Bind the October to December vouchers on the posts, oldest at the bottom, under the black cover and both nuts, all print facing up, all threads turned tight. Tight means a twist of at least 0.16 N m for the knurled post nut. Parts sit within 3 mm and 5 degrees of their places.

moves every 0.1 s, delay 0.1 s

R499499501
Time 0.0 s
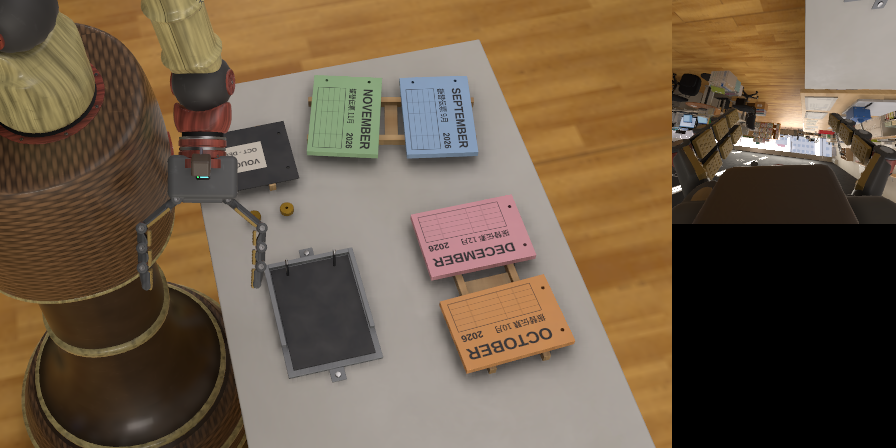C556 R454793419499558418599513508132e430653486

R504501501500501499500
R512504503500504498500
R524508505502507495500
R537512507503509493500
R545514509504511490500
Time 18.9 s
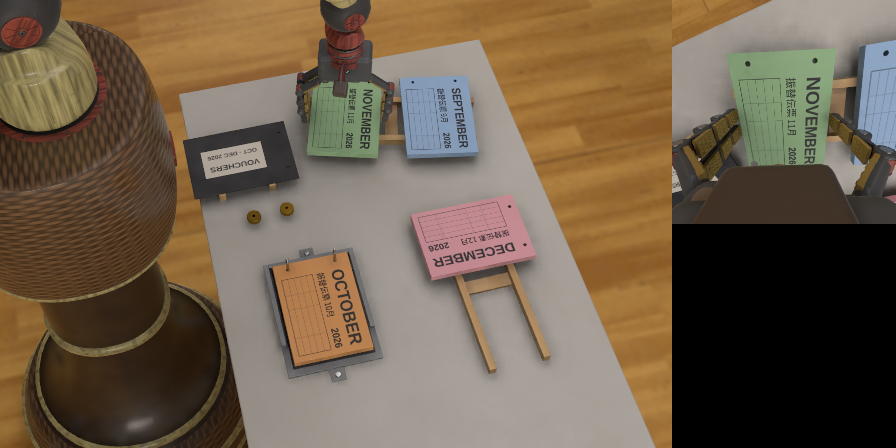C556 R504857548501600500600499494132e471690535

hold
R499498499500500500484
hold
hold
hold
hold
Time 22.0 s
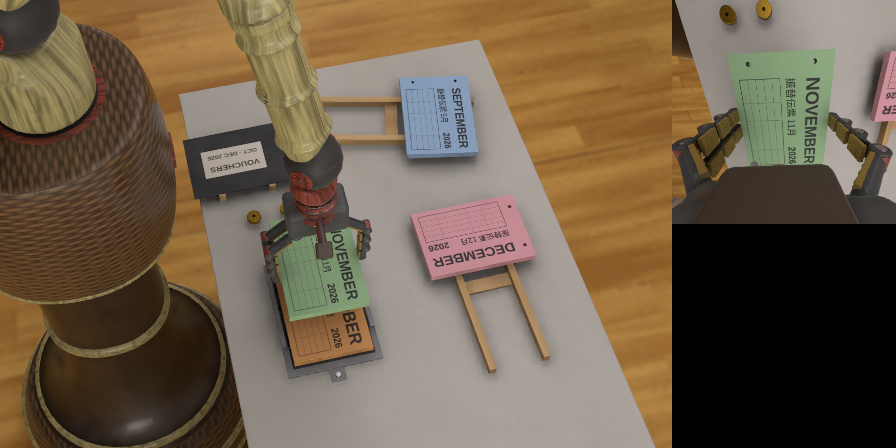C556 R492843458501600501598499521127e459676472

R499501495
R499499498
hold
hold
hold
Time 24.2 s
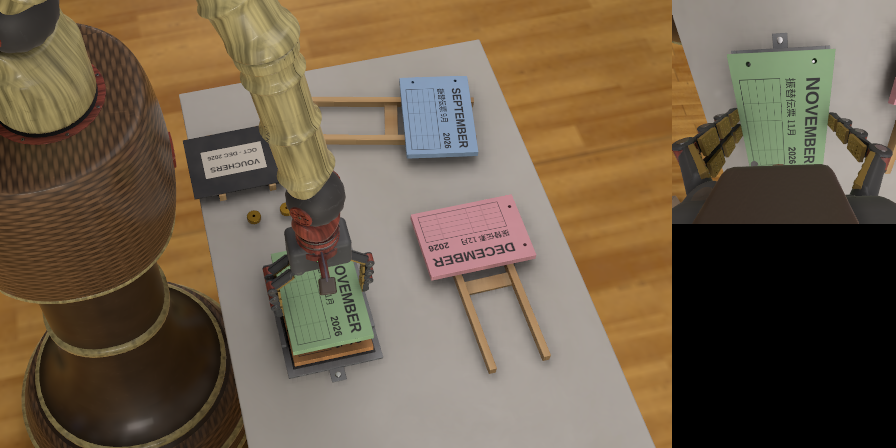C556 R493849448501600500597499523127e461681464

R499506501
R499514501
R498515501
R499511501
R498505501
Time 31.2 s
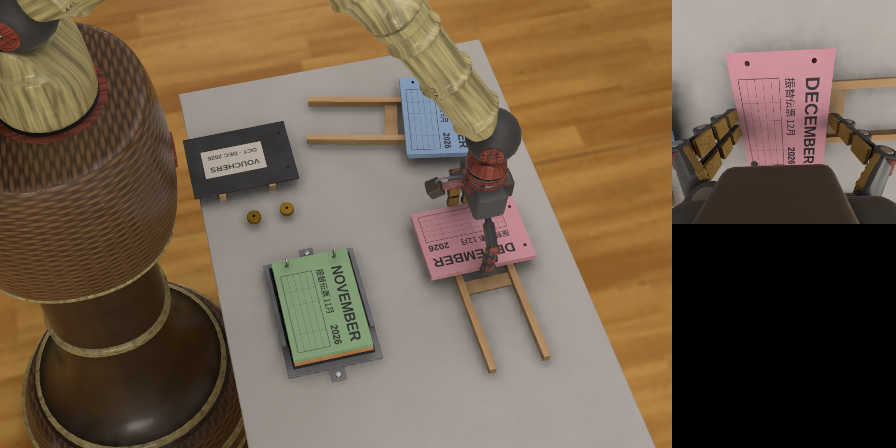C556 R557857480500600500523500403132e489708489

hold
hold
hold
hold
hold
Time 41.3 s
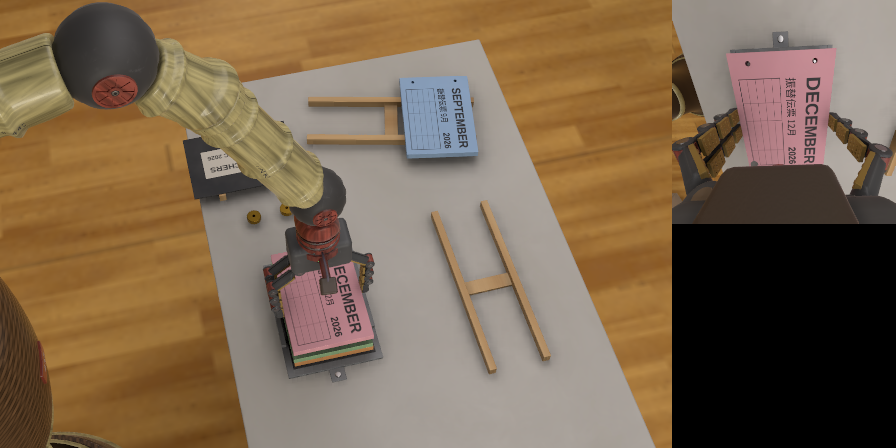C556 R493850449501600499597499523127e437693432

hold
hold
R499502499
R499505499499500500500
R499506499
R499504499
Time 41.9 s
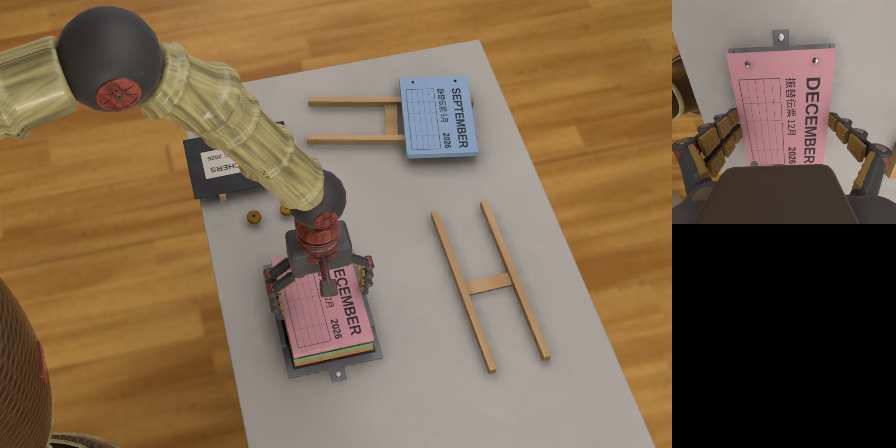C556 R493852449501600499597499523127e438695432

R499501499
hold
hold
R499499499500499499510
hold
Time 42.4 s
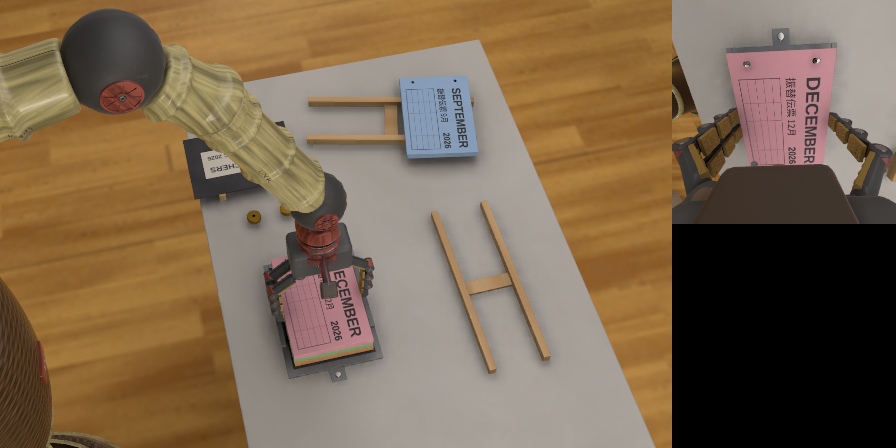C556 R493853449501600499597500523127e438696432

hold
hold
hold
hold
R500498499500500500500
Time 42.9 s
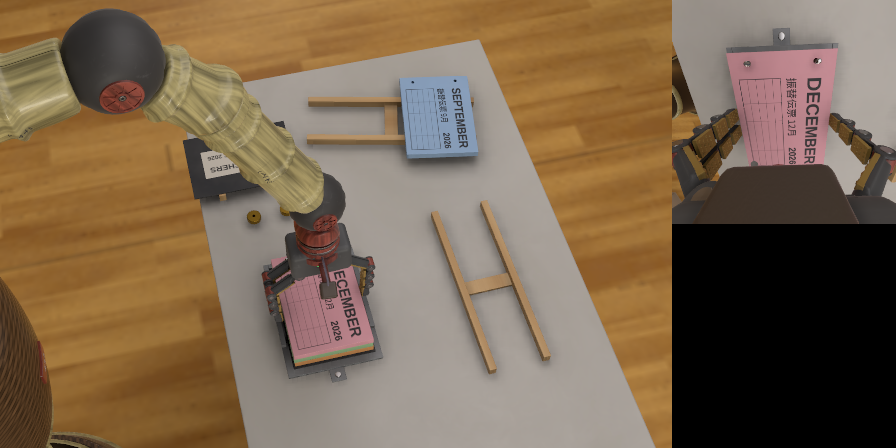C556 R493853449501600499597499524132e438696432

hold
hold
hold
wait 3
R499488498
R499479499
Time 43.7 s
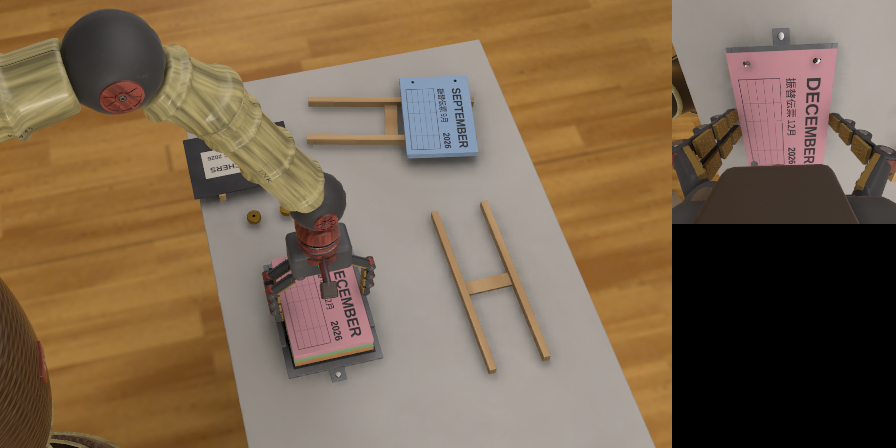C556 R493853449501600499597499524132e438696432

R500475499
R498479499
R500487499
R500495499
hold
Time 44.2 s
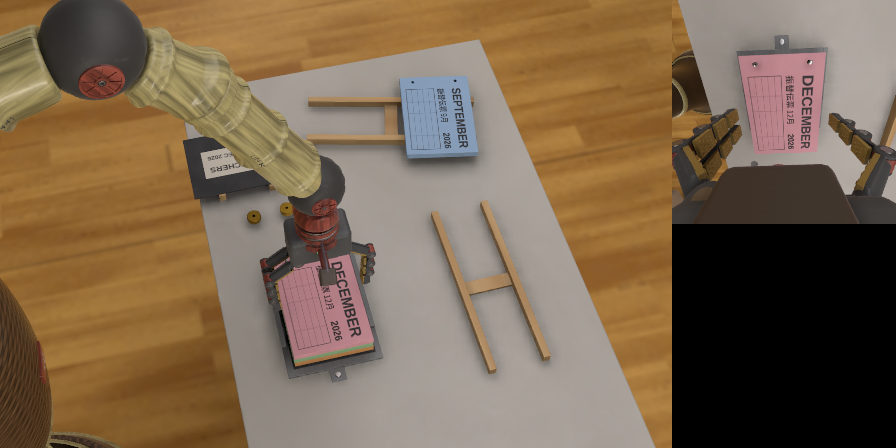C556 R493844449501600499597499524132e435689431

hold
R499490503501502499460
R499482510501505497460
R500480520503509494460
R499484530504513493500
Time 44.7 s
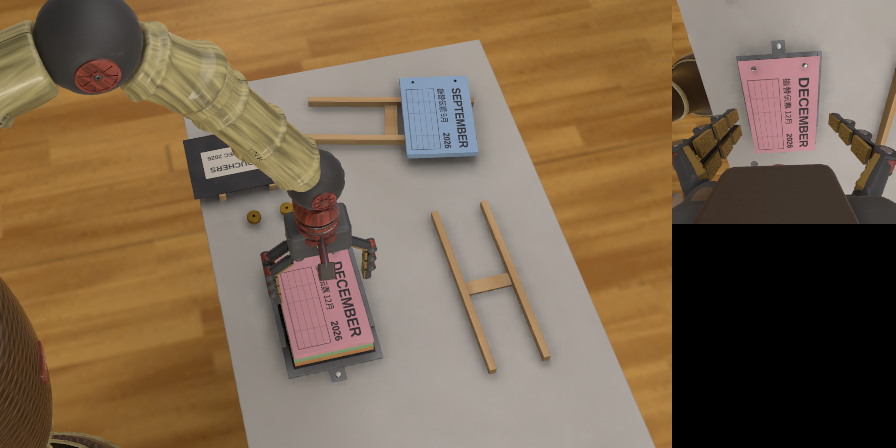C556 R493840451503600500598497520132e433686432

R499487535506515492500
R499489536507516492460
R498491536508516493460
R497492536509515493460
R495493535510515494460
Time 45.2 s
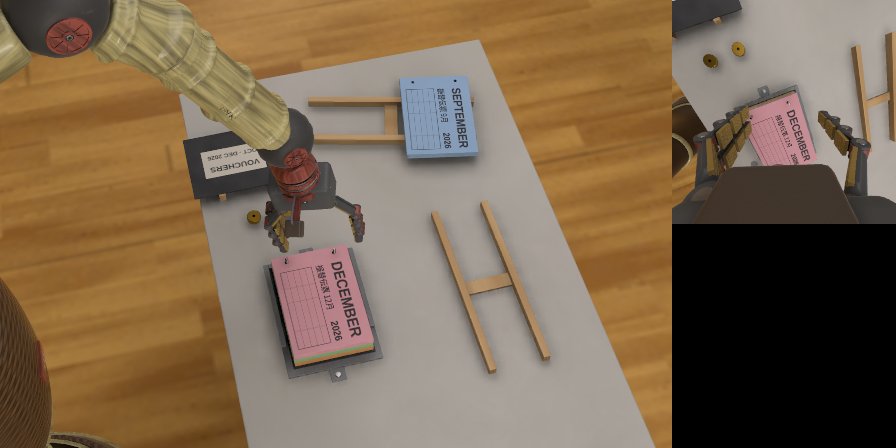C556 R493834470518598507598482491102e425681439

R495493535511515494463
R494494535511514494500
R492495535512514495500
R491495535513514496500
R489496534513514497500
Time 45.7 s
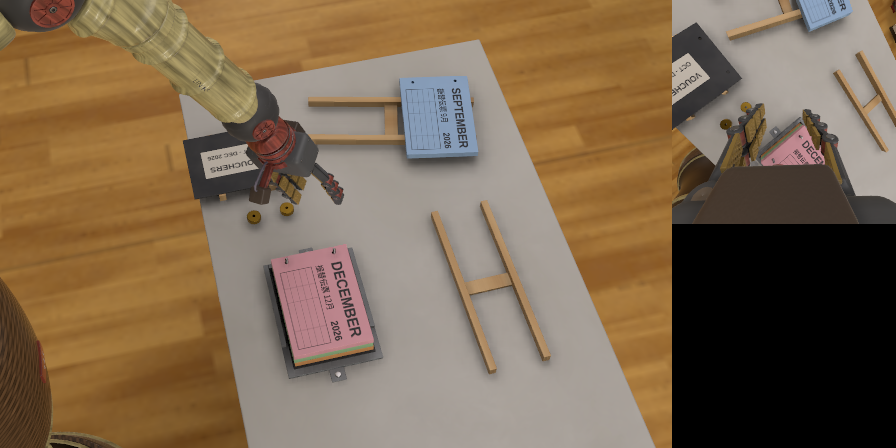C556 R491831490533593519589477460056e419680447

R487496535513513497500
R486496536514512498500
R485496535515512499500
R484496533516512499500
R483497531516512500500
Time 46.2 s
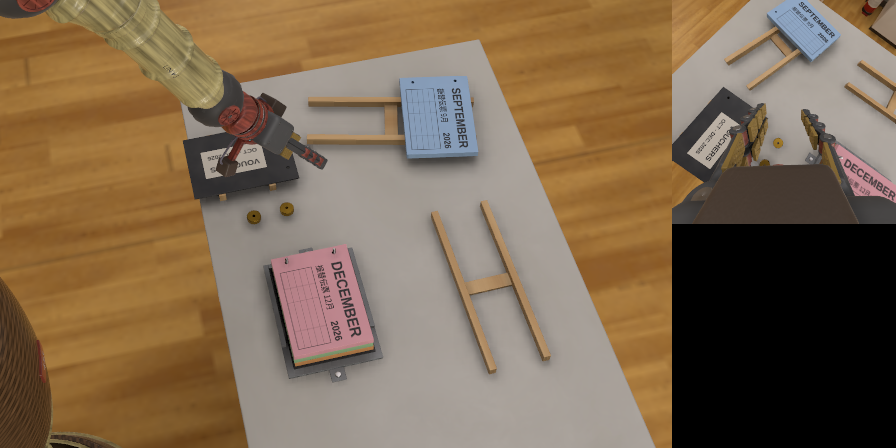C556 R485830509543584532575487435056e412682454

R482497529515511501500
R482497526515512501500
R480497522514513502500
R479497518513513502500
R480498515512514502500
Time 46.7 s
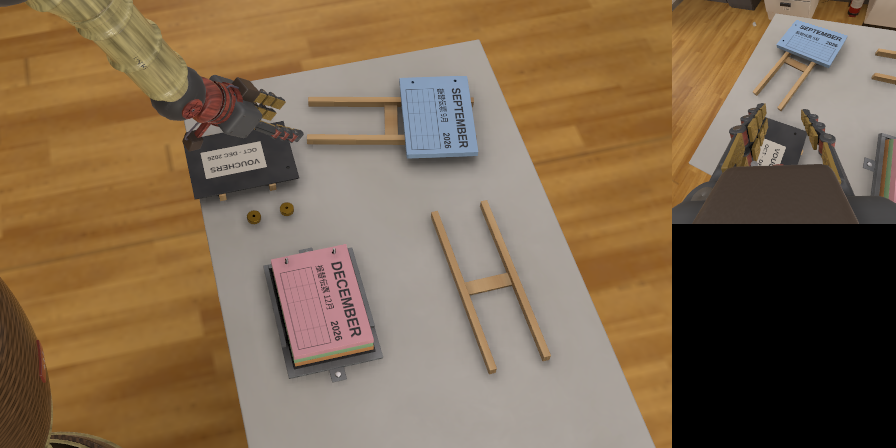C556 R475830525551574543557508418056e406685462

R480499512512514502500
R479499510512514502500
R479499506512515502500
R479499505512515501500
R478500504512514501500
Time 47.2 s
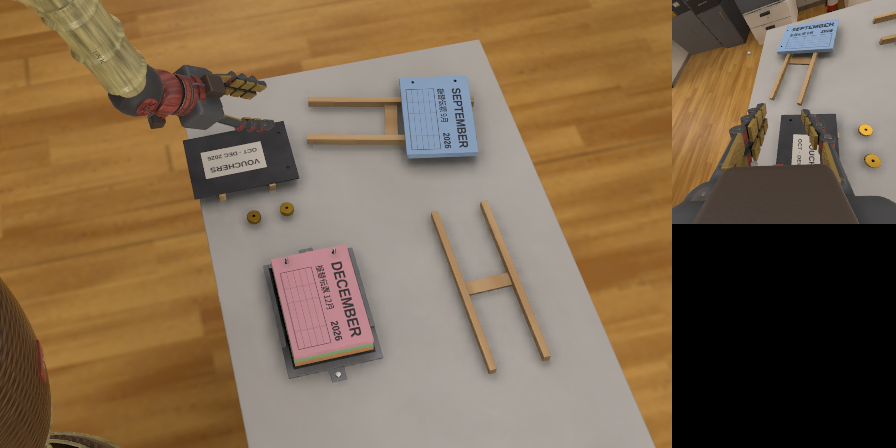C556 R464830532560566544532530410056e397688469

R478501502513514502500
R479500501513514502500
R479501499513514501500
R479501498513513501500
R478502496513513501500
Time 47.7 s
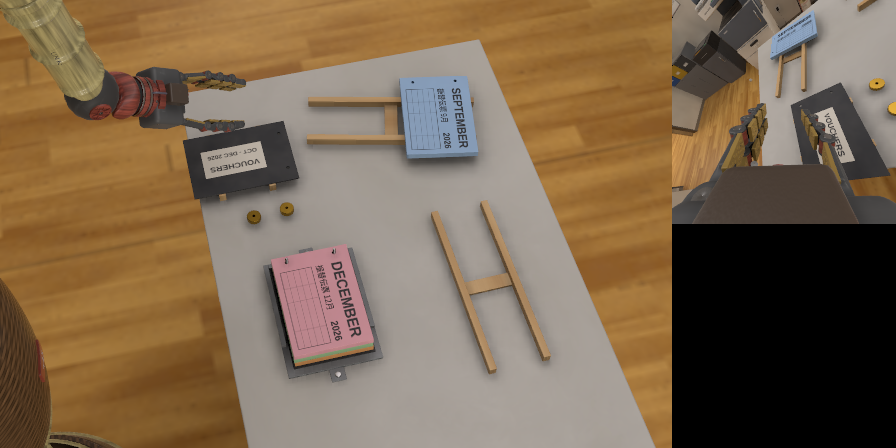C556 R453831534570558541507552415056e388692476

R478501494514513500500
R478503492514513500500
R478503491514513500500
R479503490514513500500
R479504488515512500500
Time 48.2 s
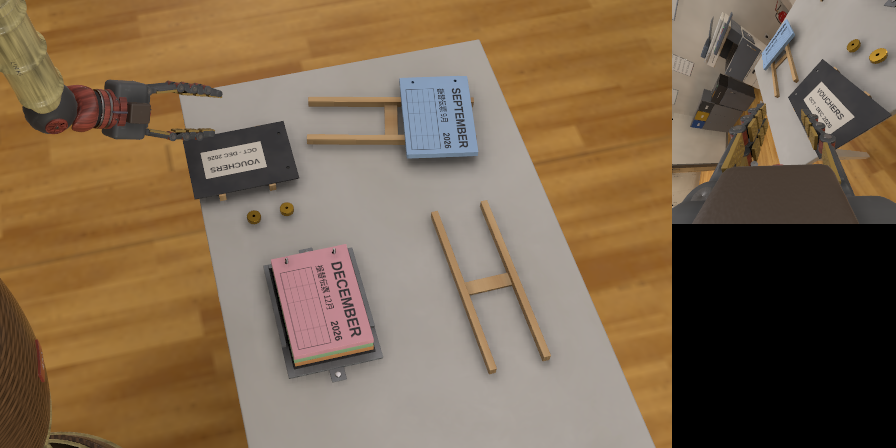C556 R441833531579549537487573432056e377698482

R479505487515512499500
R478507484515512499500
R478507484515511499500
R479509482515511499500
R479510481515511499500
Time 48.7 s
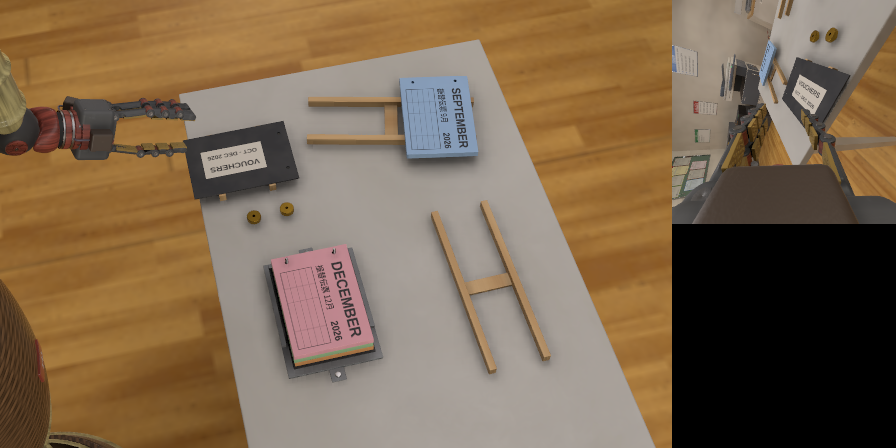C556 R429837524587539531475588460056e365708487

R480512480515510498500
R482513481514509498500
R487512485510506498500
R491509489507504499500
R495505493
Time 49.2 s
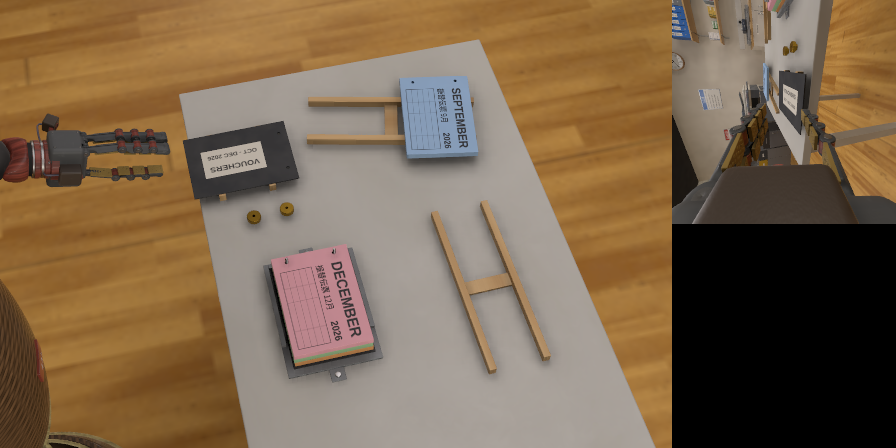C556 R419844515593529524473596488056e354721490

R497502496502501500500
hold
hold
hold
R502502501501500497468
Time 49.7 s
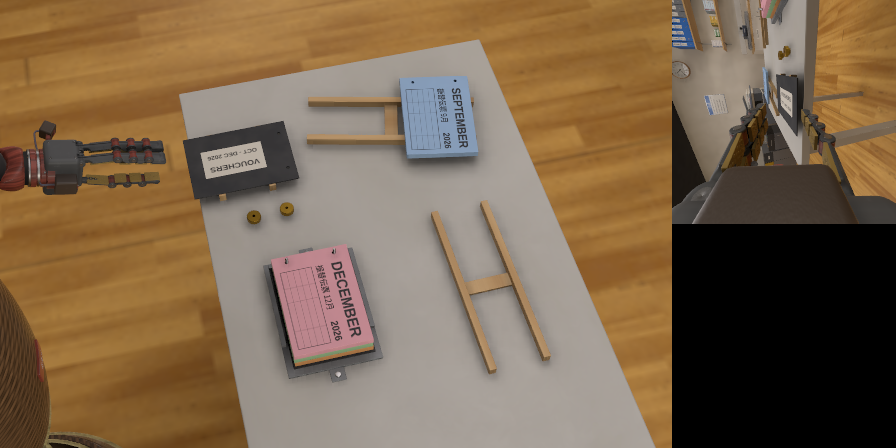C556 R418846514593528523473596493056e353724490

R504505502501500494500
R508510504502500491500
R510513507503500488500
R510515506503500488500
R508512505503499489500
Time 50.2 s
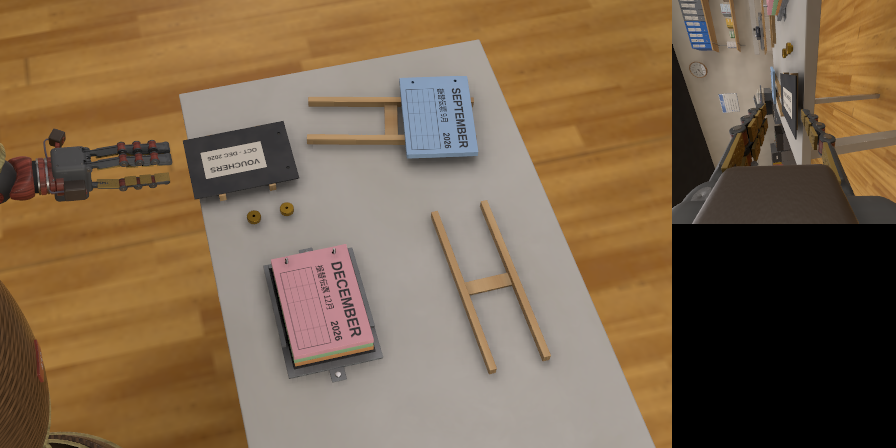C556 R422851516596515522486599496055e354737493

R506507503503499492500
R503505501502499495500
R501502501501499497500
R500500500
R500499500
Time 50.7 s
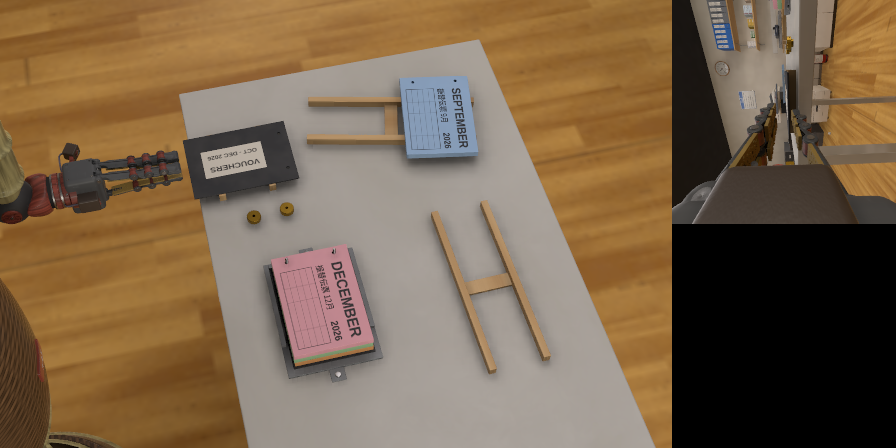C556 R425856518597501523499600500024e356752493

R500499499500500500500
hold
hold
R504497500
R508497501
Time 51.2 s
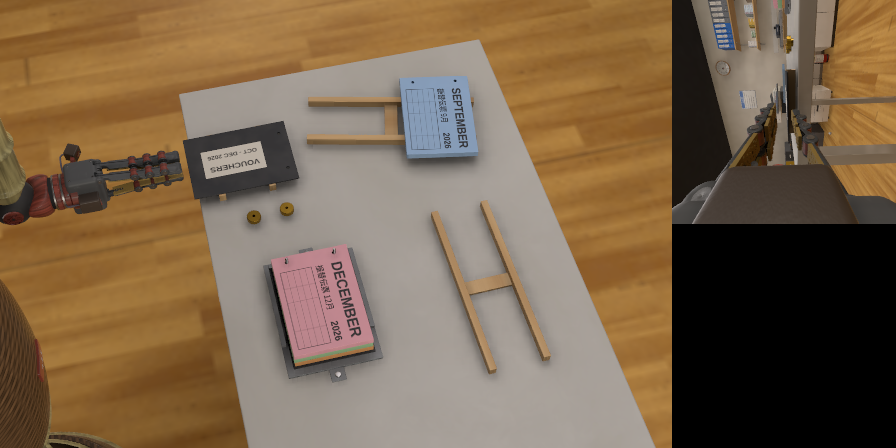C556 R425856518597500523500600500024e357753493

R510498502
R510498502
R509498502
R507498501
R504498500
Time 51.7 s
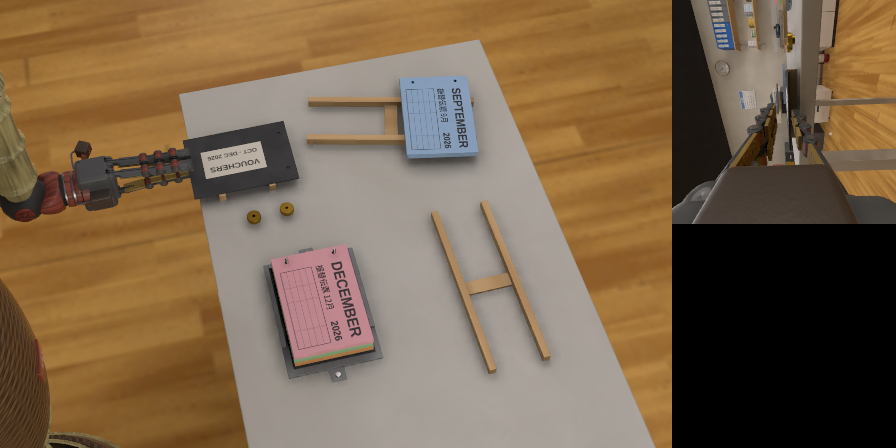C556 R430856520597500523500600500024e361752493

R501498499
hold
hold
R499498499500500500476
hold
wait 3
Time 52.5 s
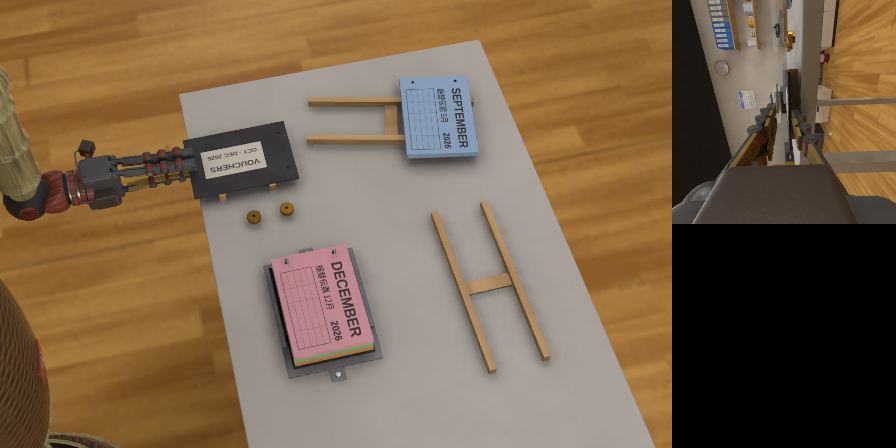C556 R432856520597501523500600499024e362752493

hold
hold
hold
hold
hold
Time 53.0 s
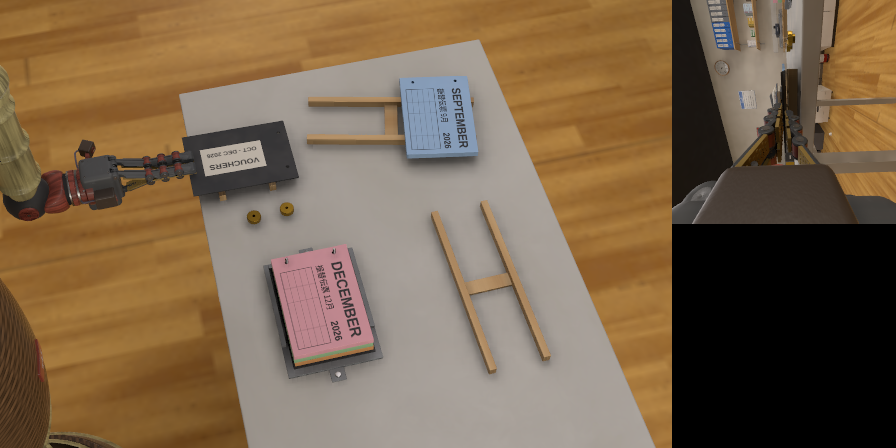C556 R432856520597501523499600499002e362752493

hold
hold
R500493498500500501500
R499483498499500503500
R501471497499499505500
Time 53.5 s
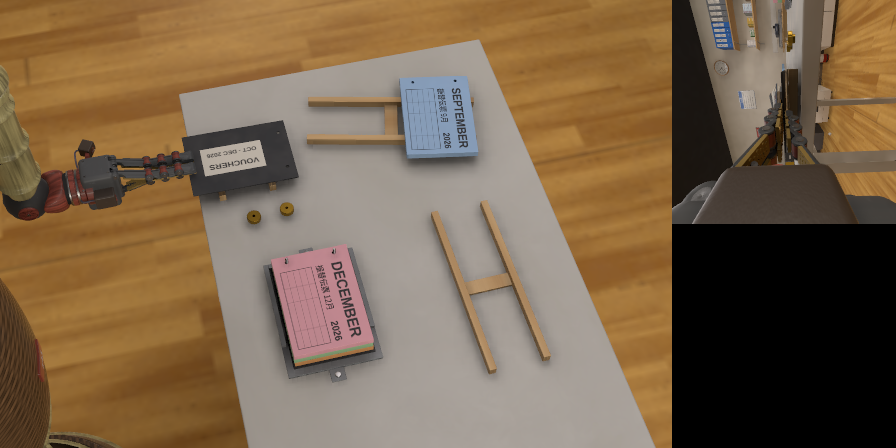C556 R432856520597501524499600499002e362751493

R504460494499496506500
R511460485499491505500
R521471472499486502500
R526483464500483500500
R526490464501483499500
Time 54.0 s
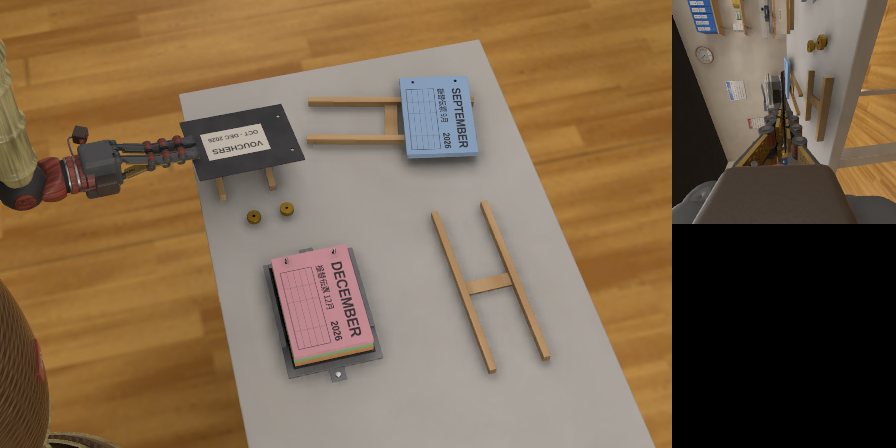C556 R437839514592512536489599495002e372727485

R523493467501485499500
R520494469500486499500
R519494471501486499500
R519495472501486499500
R519496471501487500500
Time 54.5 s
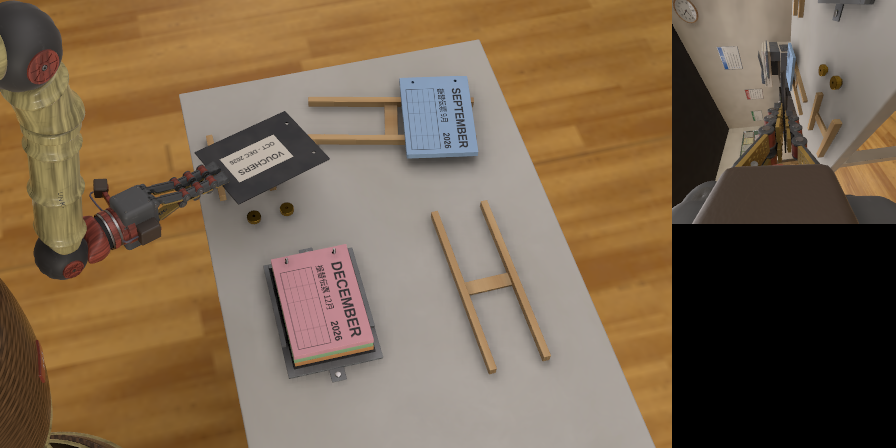C556 R449835496578511561492599493002e403724462

R520497471501487500500
R521497471501486499500
R523497469500485499500
R525497466500484500500
R527497463501483500500
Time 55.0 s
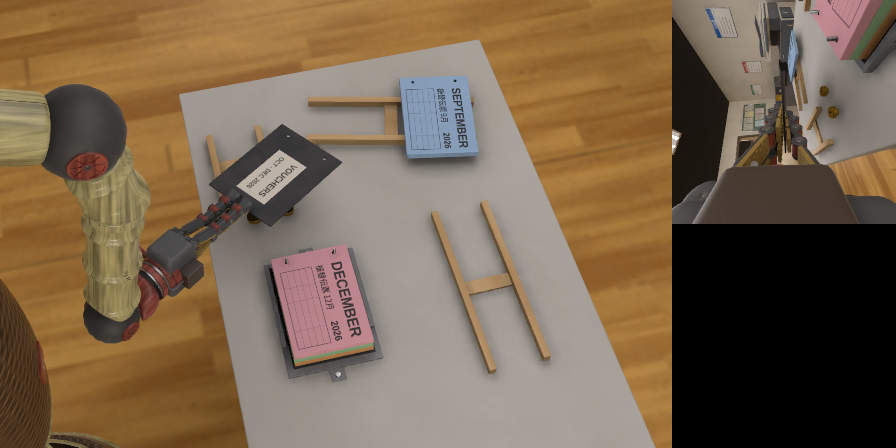C556 R460834481560510580494599491002e425723427

R529498460501481499500
R530500458500481499500
R531501457500481500500
R531502458500481500500
R531502458500481499500
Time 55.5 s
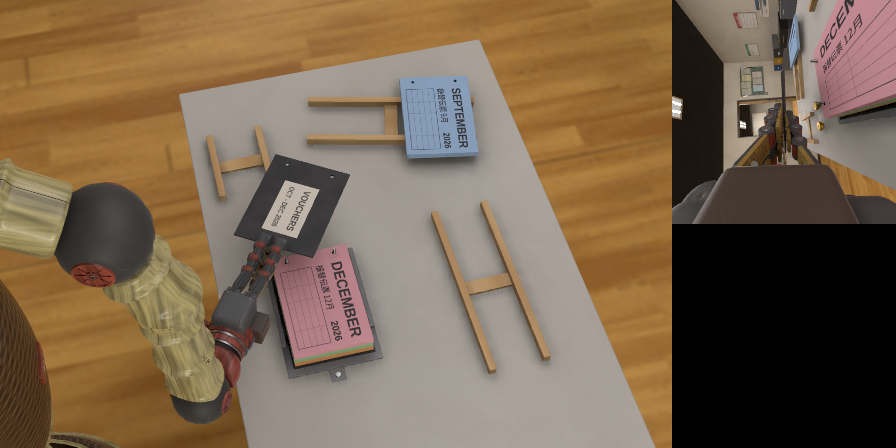C556 R475834459529510595497600491002e435725395

R530503458500481499500
R530505459500481499500
R528506461500482500500
R525507465500484500500
R519506474500488499500
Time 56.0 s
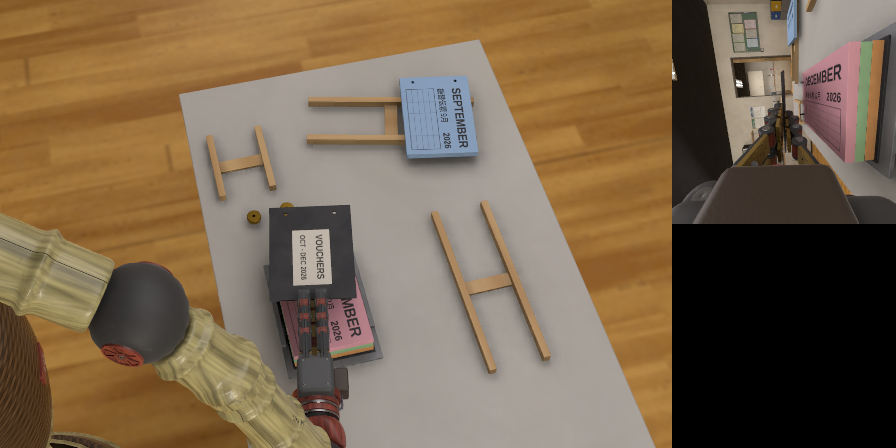C556 R491837436492510599501600490002e444740380

R512505483500492499500
R506502491500495500500
R503500496
R501499499500499499500
hold
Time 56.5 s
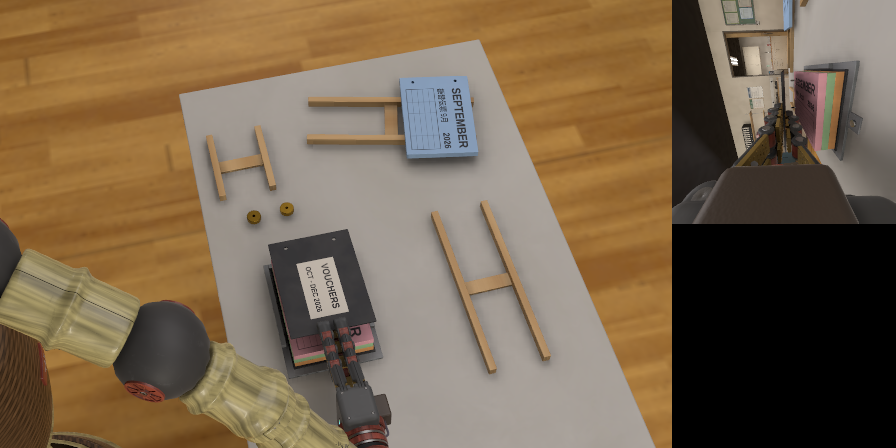C556 R498839426478511597503599490002e447752377

R499499501501500500500
hold
hold
hold
hold
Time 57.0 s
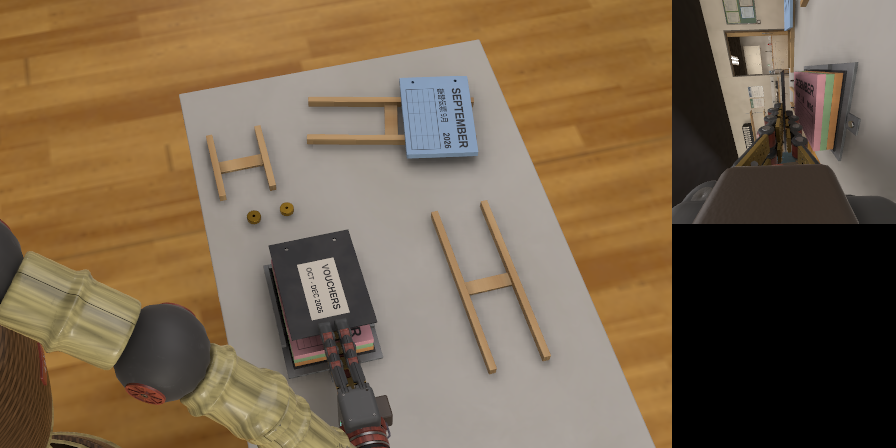C556 R498840426477510597503599491002e447753377

R498498502
R498497503
hold
hold
hold
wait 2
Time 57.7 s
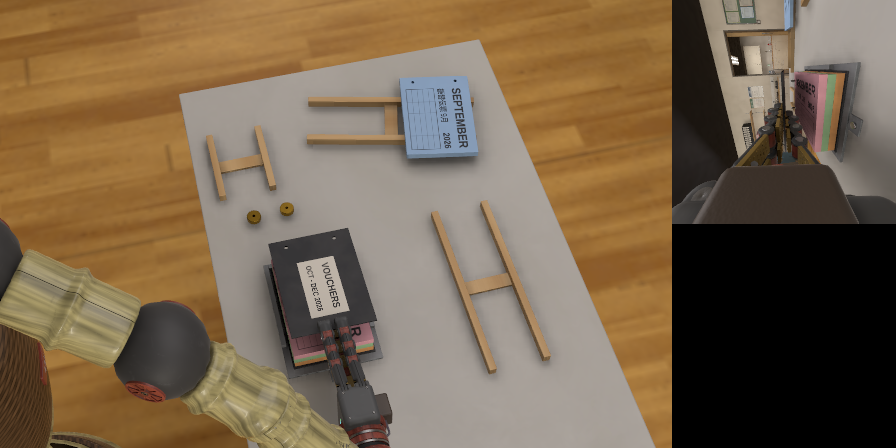C556 R498839426477510597503599490002e447753377

hold
R498503498499500500500
R497508495
R498508496
R499505499
R498505501
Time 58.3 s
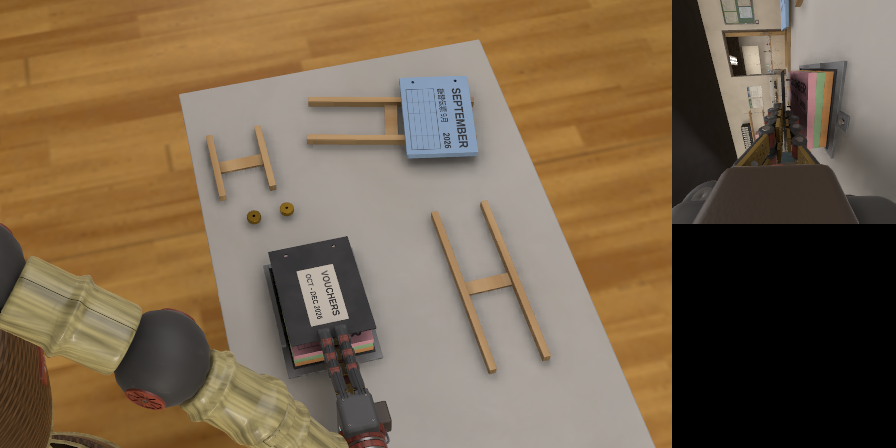C556 R498843425477511597503599490002e447756376

R498505501
R498506501
R499506501500500500500
hold
hold
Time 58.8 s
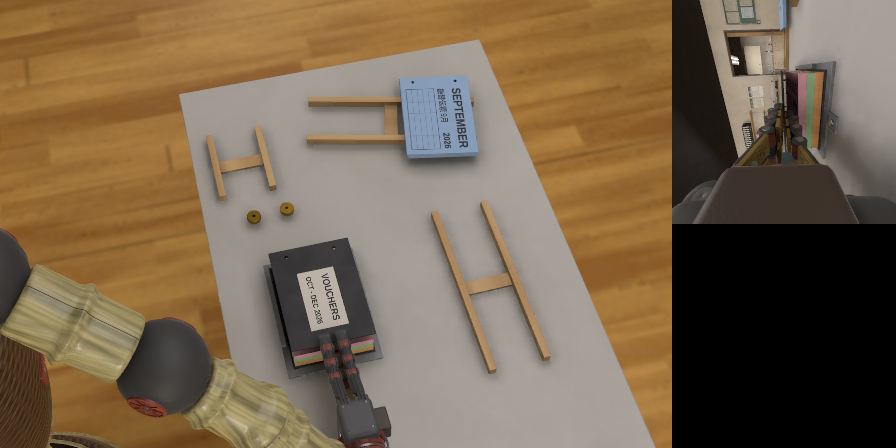C556 R498846424477509597503600491002e447760376

hold
hold
R498499501
R499499500
hold
hold
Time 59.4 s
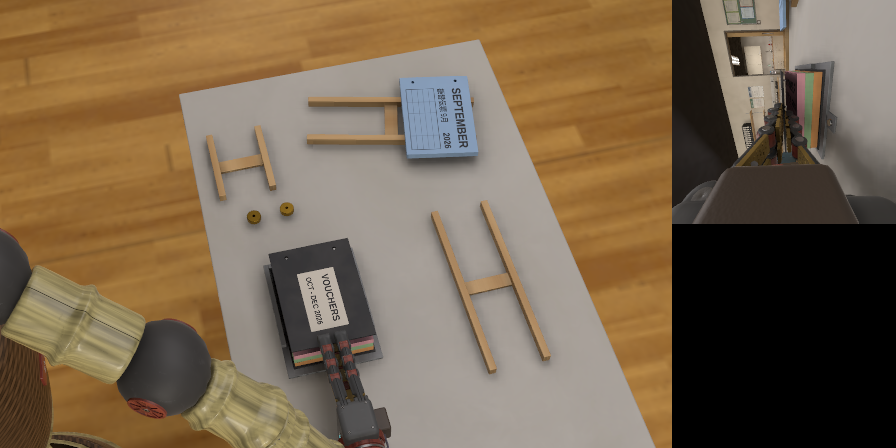C556 R498847424478509597503600491002e447761376

hold
hold
R498498500500500500510
R498498500500500500507
hold
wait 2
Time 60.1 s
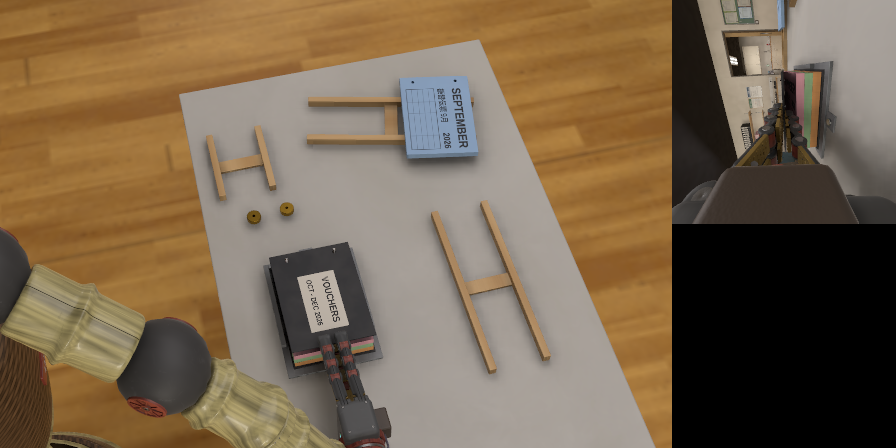C556 R498847424477510597503599490002e447760375

hold
hold
R500499497
R501499494
R500501493
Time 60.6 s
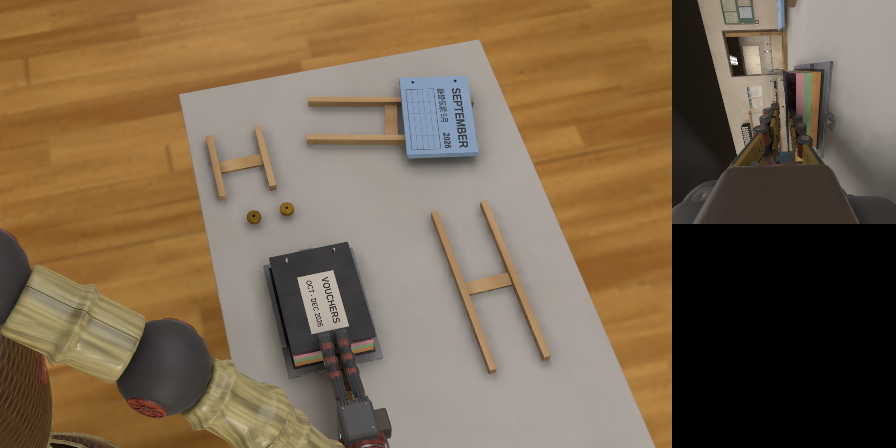C556 R498847423477510597503599490013e447761375

R500502493
R501501491
R501499489
R500498493
hold
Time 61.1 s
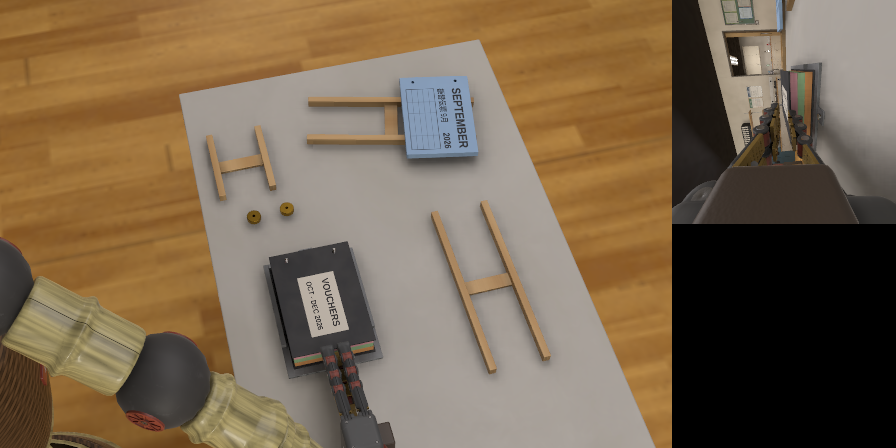C556 R499848418477510597503599490013e446764372

R499498501
hold
hold
hold
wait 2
R501490504500501499529
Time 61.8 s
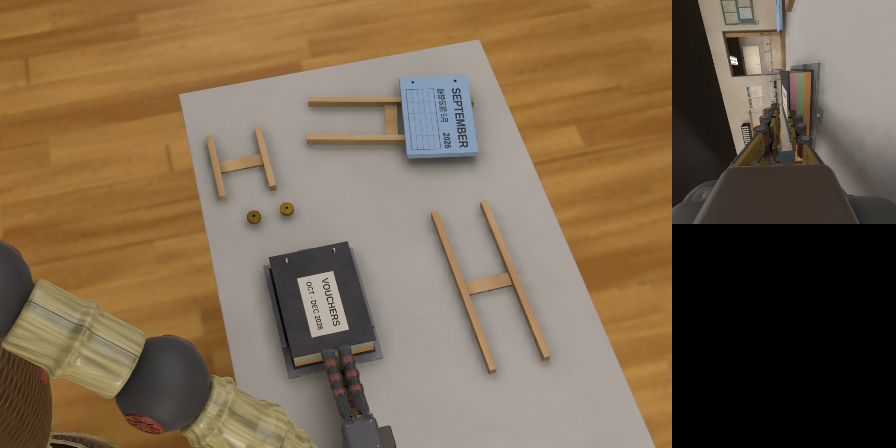C556 R499848418477510597503599490013e446764372

R505482508500502498500
R517480520498506494500
R527484532497509491500
R535487538496511489500
R537491539495512488500
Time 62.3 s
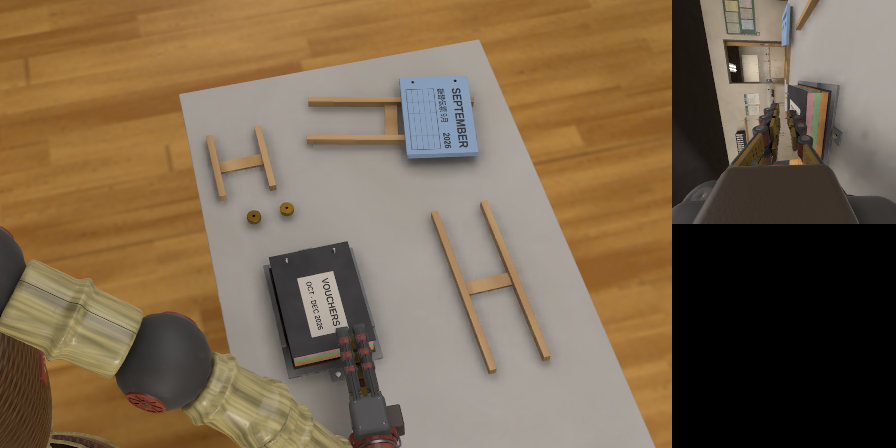C556 R507841426486514598510599488016e448754376

R538493538494513487500
R538493537493513487500
R537494536491513487500
R536495534491514487500e495488528
R534496532490513488500
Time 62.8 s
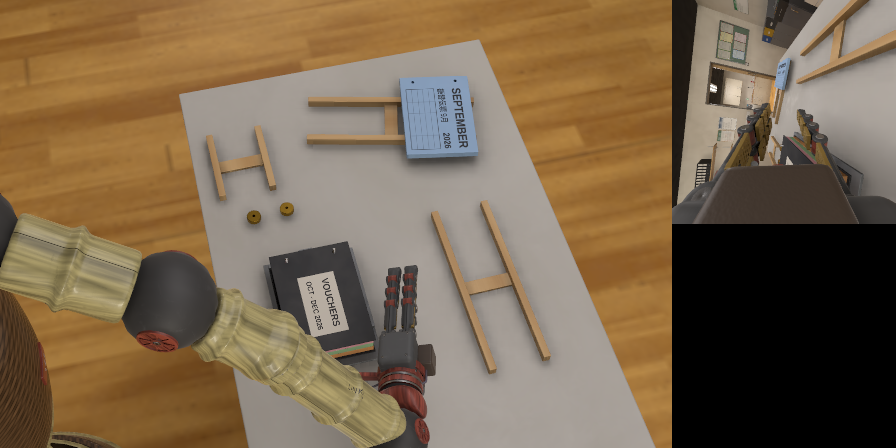C556 R528838446513525596528592472042e449742389

R532496530489513489500
R531496527488513489500
R528498525488513490500
R525498523487512491500
R521498521486512491500
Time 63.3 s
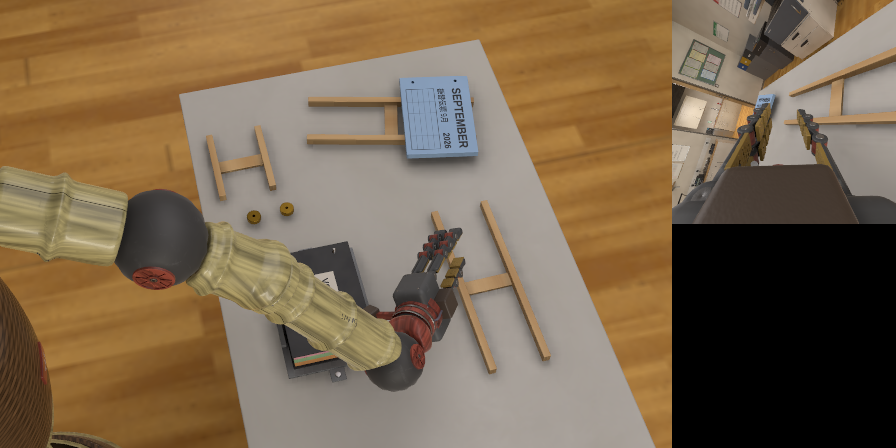C556 R546837462540537584536578448042e447734404

R518497519485512492500
R514499517485512493500
R510499515484512495500
R505500513484511496500
R501498511483511497500
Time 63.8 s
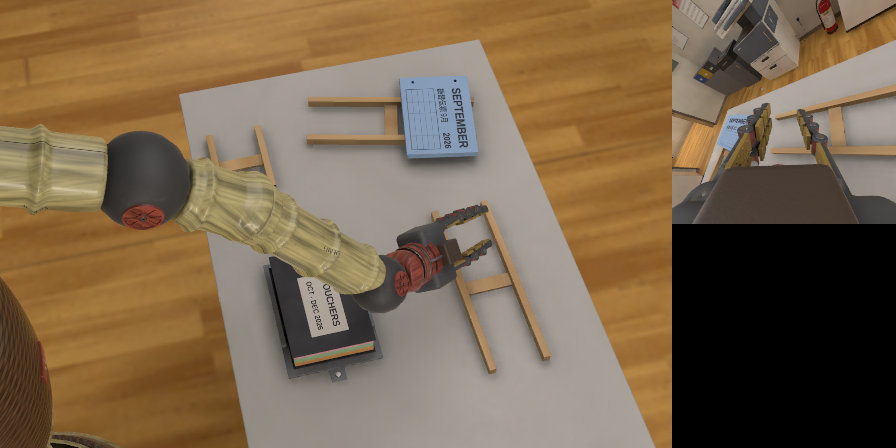C556 R556837472562550561531556423042e441727418

R494501510483511499500
R485500512484510502500
R474502514485508506500
R465502518489505510500
R459502520493503513500
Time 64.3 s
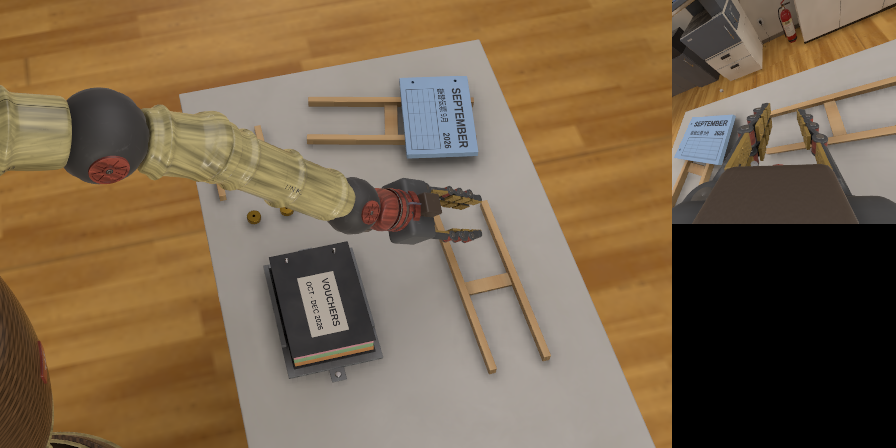C556 R551838479569565532515530406042e428724431

R464502517495501513500
R472500512497500510500
R477501508499500509500
R477501507499501508500
R477500507499500507500
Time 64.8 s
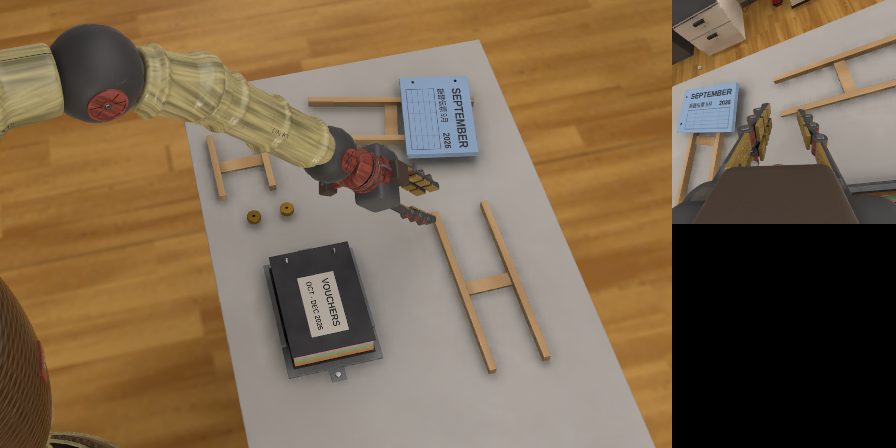C556 R535840488555580525507525403042e431708441

R479499506499500506500
R484499504499500505500
R486500502499500504500
R488500502499500503500
R488499502499501503500
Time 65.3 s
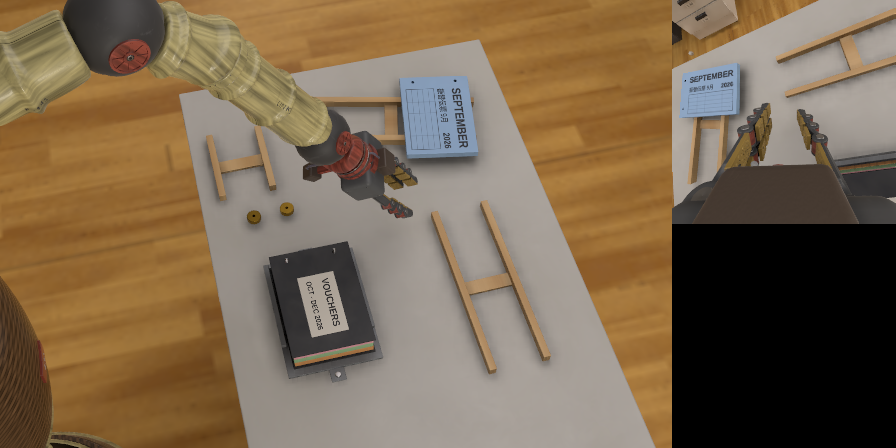C556 R526840491546586523504523403042e437697447

R486499502499500503500
R485500502499500503500
R486500502500500504500
R487500502500500504500
R488499502500500504500
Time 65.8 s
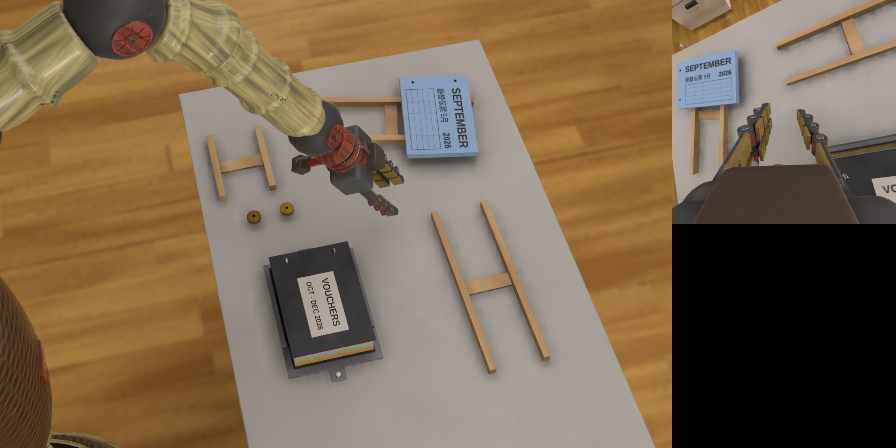C556 R520841493542588520502521402042e437694450

R485498504499500505500
R469501506497500510500
R453502509495501514500
R445503508494501516500
R444504506493501516500
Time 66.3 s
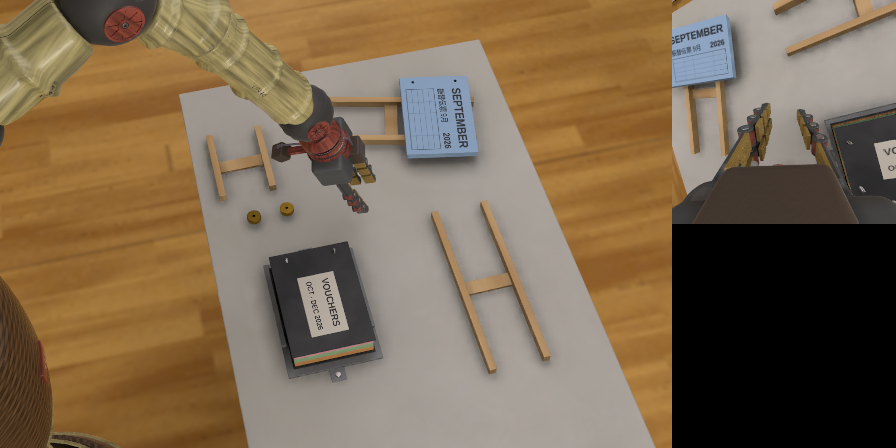C556 R506842496528595516498517401042e433692454

R447506502492502515500
R453506500492502513500
R464504499494501510500
R476503498496501507500
R486501497497501504500
